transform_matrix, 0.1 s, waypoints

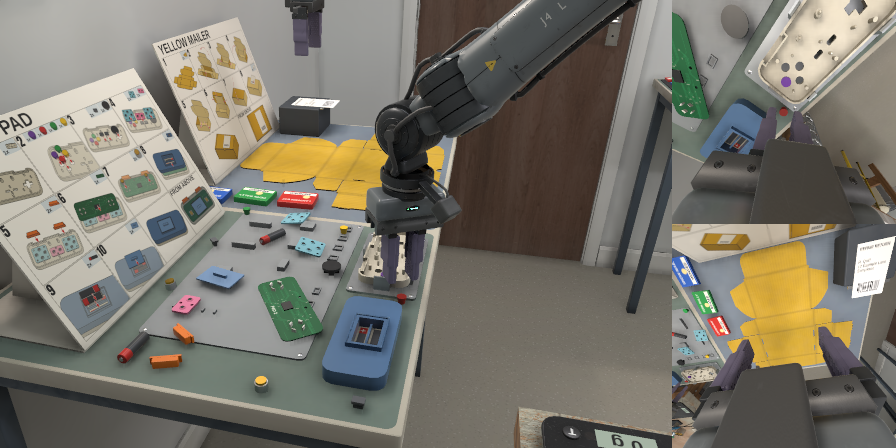R 370 -268 257, 0 0 -100, 0 -100 0, 94. L 83 269 48, 0 0 -100, -87 -50 0, 23. Base. Camera 9 964 470, 21 -87 -45, -97 -24 0
right matrix: 1.000 0.000 0.000 0.370 0.000 -1.000 0.000 -0.268 0.000 0.000 -1.000 0.257; gripper: 0.094
left matrix: 0.498 -0.867 0.003 0.083 -0.867 -0.498 0.002 0.269 0.000 -0.003 -1.000 0.048; gripper: 0.023
base: 0.000 0.000 0.000

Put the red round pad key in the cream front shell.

right matrix: 1.000 0.000 0.000 0.370 0.000 -1.000 0.000 -0.267 0.000 0.000 -1.000 0.257
left matrix: 0.507 -0.862 0.003 0.083 -0.862 -0.507 0.001 0.270 0.000 -0.003 -1.000 0.046
